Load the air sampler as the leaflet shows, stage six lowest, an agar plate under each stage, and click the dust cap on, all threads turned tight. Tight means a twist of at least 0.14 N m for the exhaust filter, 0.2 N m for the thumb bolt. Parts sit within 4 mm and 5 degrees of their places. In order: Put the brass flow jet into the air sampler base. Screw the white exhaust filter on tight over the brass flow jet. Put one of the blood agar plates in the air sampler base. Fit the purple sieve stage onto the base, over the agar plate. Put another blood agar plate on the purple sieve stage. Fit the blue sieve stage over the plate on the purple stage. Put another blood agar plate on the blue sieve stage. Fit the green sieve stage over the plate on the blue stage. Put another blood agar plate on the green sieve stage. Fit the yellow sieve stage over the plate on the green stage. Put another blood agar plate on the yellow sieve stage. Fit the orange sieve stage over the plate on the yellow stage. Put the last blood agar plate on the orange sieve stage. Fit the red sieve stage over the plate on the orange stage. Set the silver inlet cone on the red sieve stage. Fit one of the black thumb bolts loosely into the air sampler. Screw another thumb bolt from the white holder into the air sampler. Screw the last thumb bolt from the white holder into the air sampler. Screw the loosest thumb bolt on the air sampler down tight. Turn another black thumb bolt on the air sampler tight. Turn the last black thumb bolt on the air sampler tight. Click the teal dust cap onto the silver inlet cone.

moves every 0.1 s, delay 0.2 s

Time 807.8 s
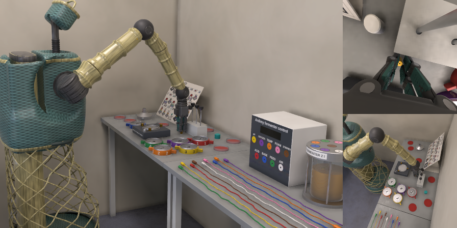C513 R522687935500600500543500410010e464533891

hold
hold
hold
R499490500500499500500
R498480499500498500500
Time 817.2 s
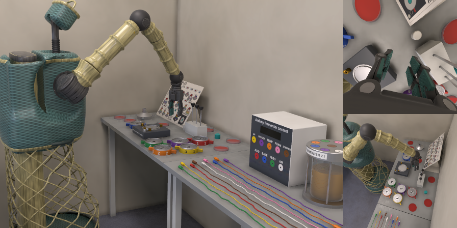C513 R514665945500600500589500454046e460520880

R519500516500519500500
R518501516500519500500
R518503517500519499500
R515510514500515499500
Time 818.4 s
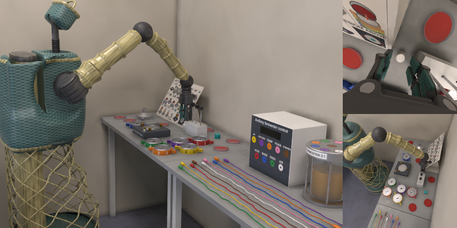C513 R529674959500600500553500415046e463536897

hold
R500508498500500500490
R499517497
R499521498
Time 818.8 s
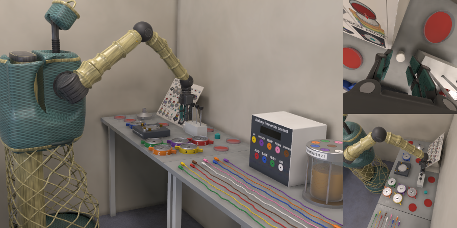C513 R529674959500600500553500415046e463536897

R500519499
R500515499
R500513499
R500512500
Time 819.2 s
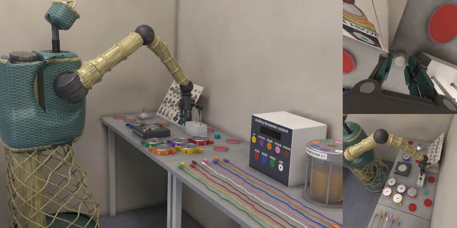C513 R529683958500600500553500415036e465541898

R500510500
R500505500
hold
hold
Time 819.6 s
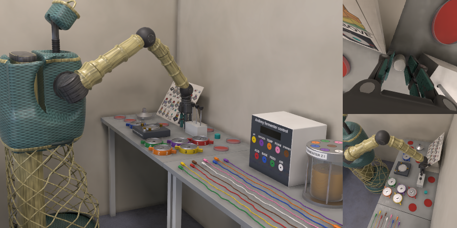C513 R529688958500600500553500415036e466544899

R499500500
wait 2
R500500500499500500483
hold
R500500500500500500500
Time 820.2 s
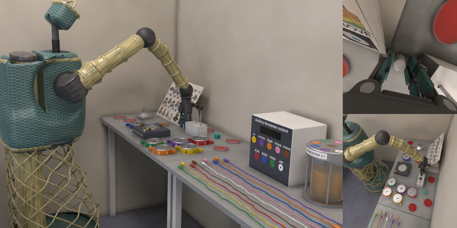C513 R529688958500600500553500415036e466544899

hold
hold
hold
R499490500500500500490
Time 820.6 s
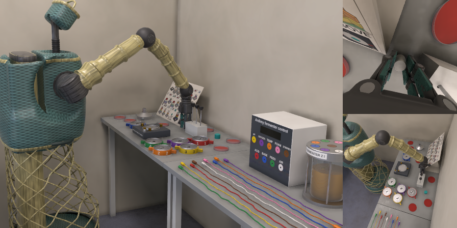C513 R529688958500600500553500415027e466544900

R499479500500499500500
R495465497500496500500
R491456494500492500500
R486456490500488500500
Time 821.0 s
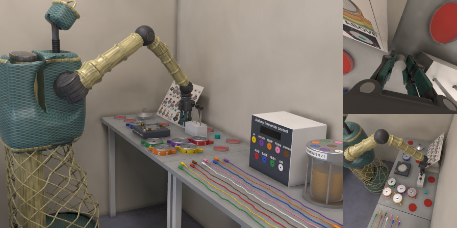C513 R529682958500600500554500416026e465541899

R482463487500484500500
R480476485500482500500
R479487485499481501500
R479496485499481501500
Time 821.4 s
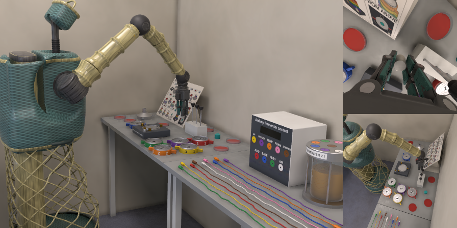C513 R522664953501600500570499429026e459527890

R479499485500481500500
R479500485500481500500
R479501485500482501500
R479501485500482500500
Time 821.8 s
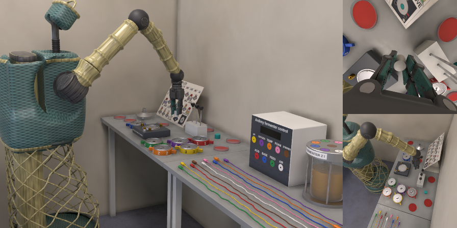C513 R513663946501600500588499452026e458519882

R480501484499481500500
R479501485499481500500
R479501485500482500500
R479501485500482500500
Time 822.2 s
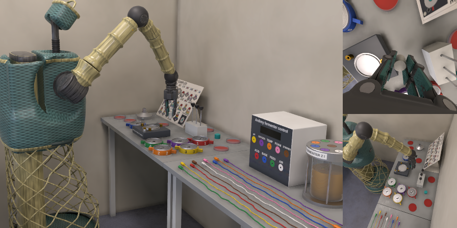C513 R504663939501600500598499479026e458515874

R479501484500481501500
R479500485500481501500
R480500485500482500500
R479501485499482500500
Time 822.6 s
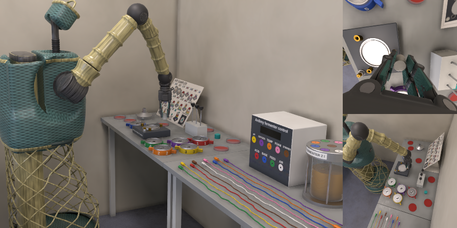C513 R495664932500600500600500507026e458512867

R479501485499481500500
R480501485500481500500
R479501485500482500500
R479501484500482501500
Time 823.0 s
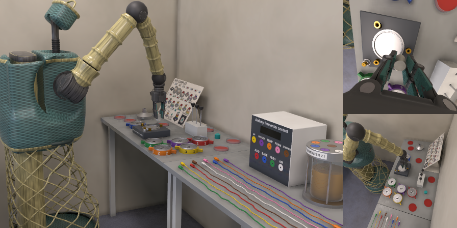C513 R486664926501600500594499535026e457509861

R479501485500481501500
R480501485500481500500
R479501485500482500500
R479501485499482500500
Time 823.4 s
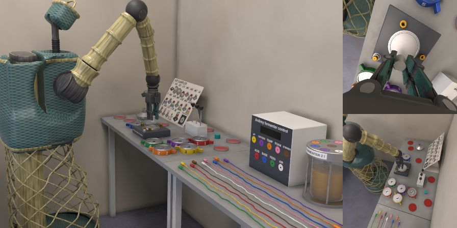C513 R477665919500600500580500560026e457507855

R480501485499481500500
R480501485500481500500
R480501485500482500500e502498485
R482501487500485501500e502500488
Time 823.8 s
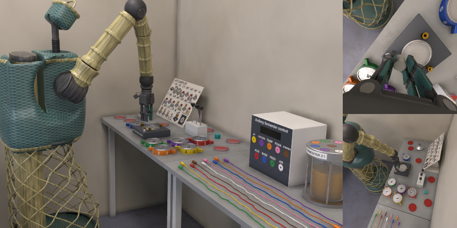C513 R468665912501600500559500580026e456505850

R486501490500488501500e501499493
R491501493500492500500e500500496
R494501496500495500500e500500498
Re501501499
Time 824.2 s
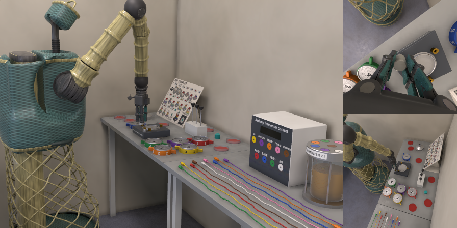C513 R461666907500600500541500591026e456504846

hold
R500500500
hold
hold
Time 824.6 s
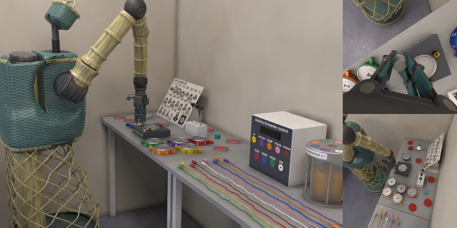C513 R460666906500600500538500592026e456504845

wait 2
R508500497
R515501494
R516505493
R513508494
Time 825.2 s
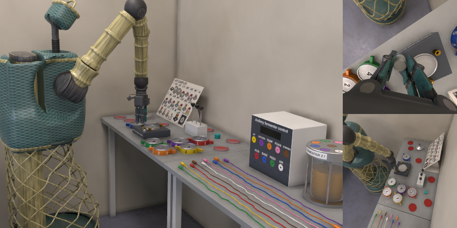C513 R462666905500600500538500592026e457504844

R507509497
R502509499
R500509500
R500509500
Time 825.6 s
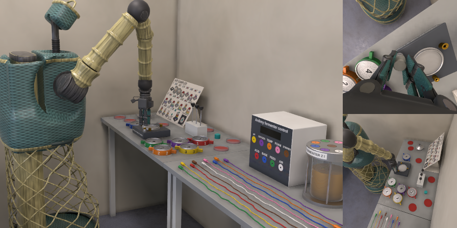C513 R467670903500600500538500592026e461507842

R500509500
R500508501
hold
R500502500
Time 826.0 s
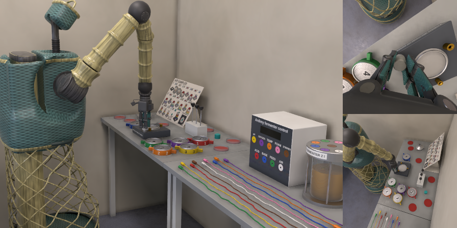C513 R467674903500600500538500592026e461508847

hold
hold
R500502500500522500500
R500503500500544500500
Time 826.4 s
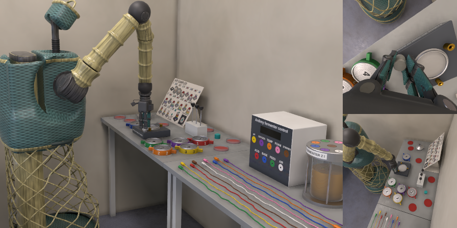C513 R467674903500600500538500592026e462509848

R500503500499552500500
R500503500499553500500
R500503500499553500500
R500503500499554500500
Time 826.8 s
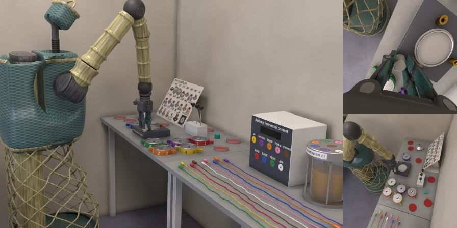C513 R467674903500600500585500553026e454505856

R501503500499554500500
R501503500499553501500
R501503500499553501500
R501503500499554500500
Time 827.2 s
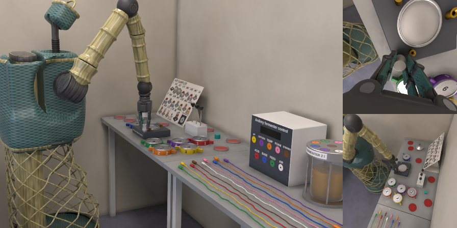C513 R467674903500600500597500476026e445502868

R501503500500554500500
R501503499500553500500
R501503499499553500500
R501503499499554500500
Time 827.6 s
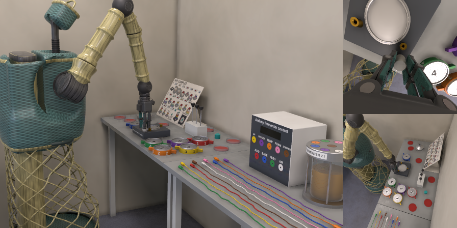C513 R466674903500600500550500413026e438502877

R502503499500554500500
R502503499500553500500
R502503499500551500500e486505520
R502503499500550500500e493504512
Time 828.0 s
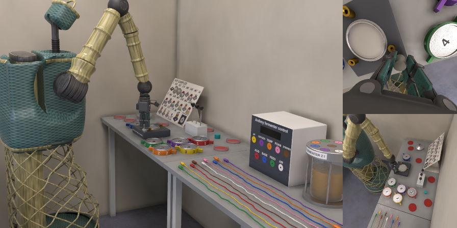C513 R466674904500600500473500404026e430502885

R502503499499549500500e497503507
R502503498500548500500e500503504
R502502498500536500500e500501502
R502499499499517500500
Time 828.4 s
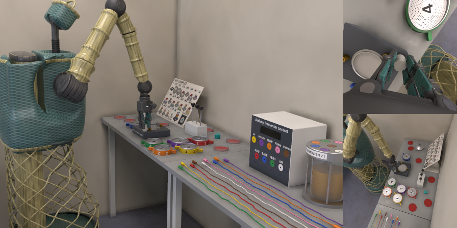C513 R466674904500600500415500448026e426503890

R502498498
hold
hold
R502498498500500500510
hold
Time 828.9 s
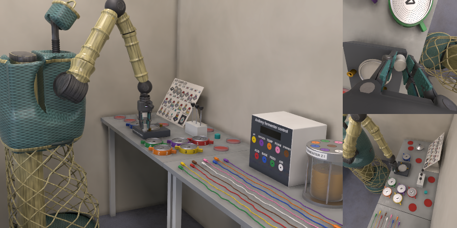C513 R466674904500600500405500469026e425503891

hold
R499500501
R499500501499495500500
R500500500499475500500
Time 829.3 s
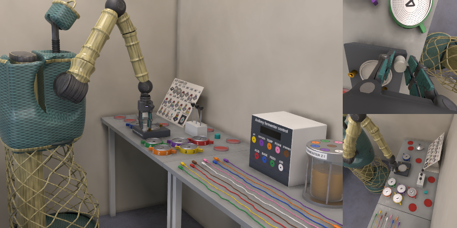C513 R467673903500600500405500469036e426503890

R500500500500456500500
R500500501501448500500
R500500500500447500500
R499500500500447500500
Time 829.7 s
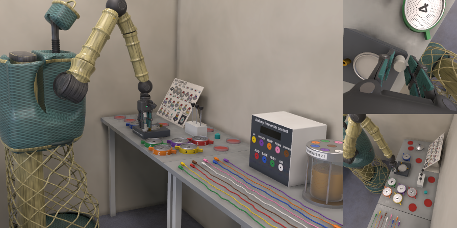C513 R467673903500600499422500438036e429502887

R499499501500447500500
R500500500500447500500
R500500500500447500500e519501478
R499500501500447500500
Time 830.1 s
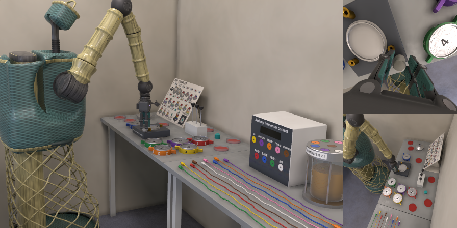C513 R467673903500600500492500400036e436501878

R499500501500447500500
R500500500500447500500
R500499500501447500500
R500499500501447500500
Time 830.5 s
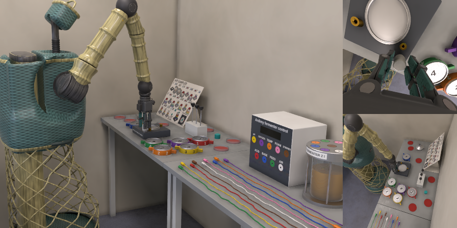C513 R467673903500600499567500426036e444502869

R499500500500448499500
R499500501500447499500
R499500500500447500500e529514465
R500500500500447500500
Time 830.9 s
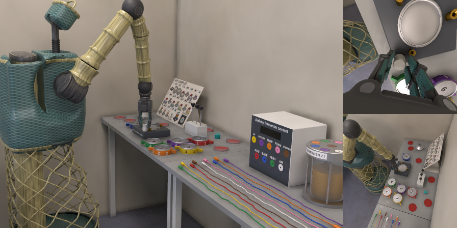C513 R467673903500600500600500498036e453504858

R501500499500447500500
R500499501500447500500
R499500501501452500500
R499501501501472500500
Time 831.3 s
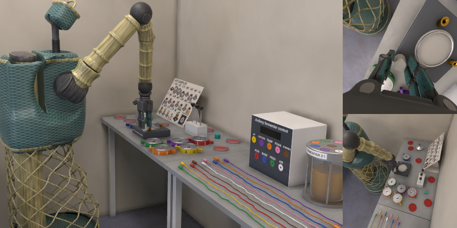C513 R467673903500600499570500571036e465511843

R498501501500491500500
hold
R499500501
R500500500500501500482
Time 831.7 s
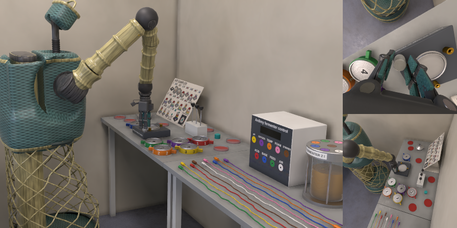C513 R467674903500600500531500595036e471516835

hold
hold
hold
R500500501500505500500e499499502
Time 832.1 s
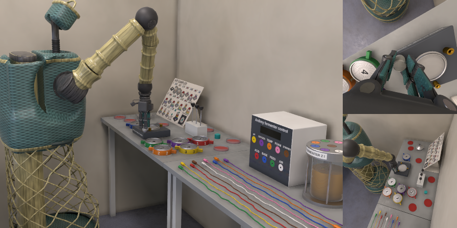C513 R466674903500600499532501595027e471516836

R499500501500524500500e490492513
R499500501500542500500
R499500501500550500500
R499500501500551500500
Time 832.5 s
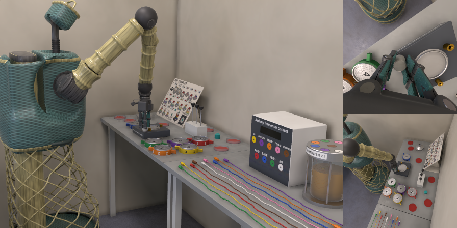C513 R467674903500600500546500589027e469515838

R499500501499551500500e474485534
R499500501499551500500
R499501500499552500500
R499501500500552500500
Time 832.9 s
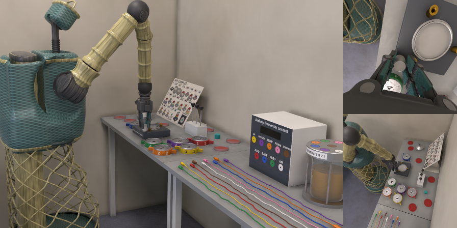C513 R467674904500600500595500532027e458507851

R499501500500551500500
R498501500500551501500
R498501500500552501500
R498501500499552501500
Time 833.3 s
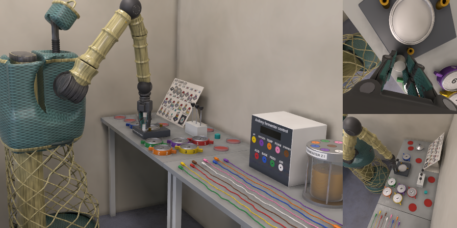C513 R467674904501600500590499457027e448503864

R498501500500551501500
R498501501500551500500
R498501501500551500500e486500518
R498501501500551501500
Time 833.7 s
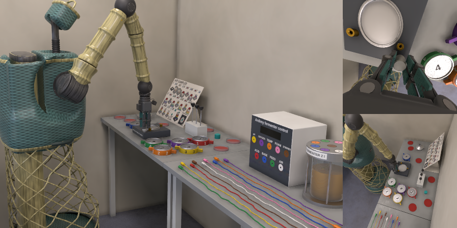C513 R467674903500600500534500406027e440502873

R498501501500552501500
R498501501500552500500
R498501501500551500500
R499501501500551500500
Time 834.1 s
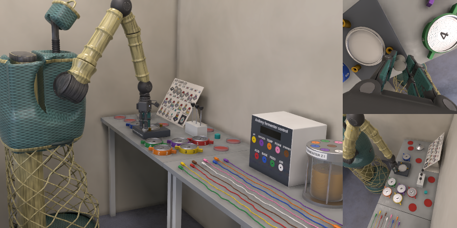C513 R467674903500600500458500409027e434502881

R499501501500549500500
R499501501500548500500e493502510
R499501501500547500500e499501503
R500501501501546500500e501501500
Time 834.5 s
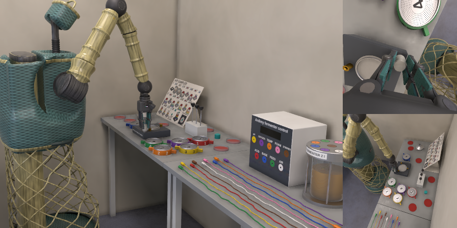C513 R467674903500600500407500464027e426503890

R500501502501546500500e502501499
R500501502501547500500e502501499
R500501502501547500500e503500498
R500501501501547500500e503500498
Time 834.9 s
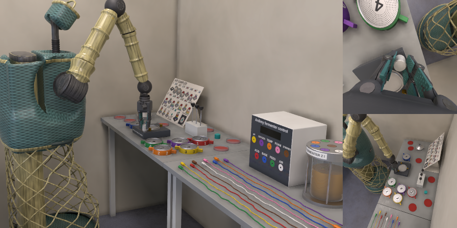C513 R466674903500600499405500533027e425503891

R500501501501539500500e503500498
R501501501500521500500e503500498
hold
hold
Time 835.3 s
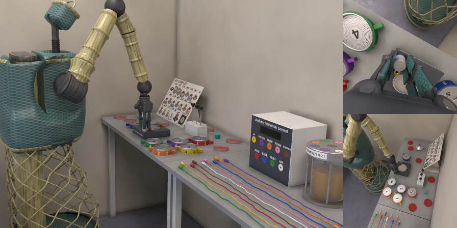C513 R466674904500600499446501584027e425503891

hold
R501501501500500500510
R501501501501500500509
hold
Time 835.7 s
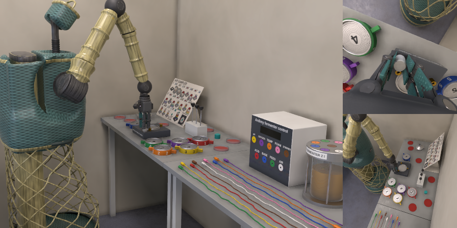C513 R466674904500600499451501587027e425503891

R500500500500500500500
R499499500500492500500
R499500501500472500500
R500500500500455500500
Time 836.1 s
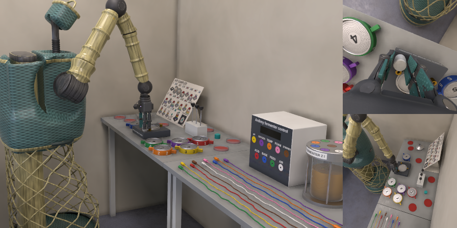C513 R467674904500600500451500587036e426503890

R500500500500449500500
R499500500500449500500
R499500500500449500500e517499481
R500500500500449500500
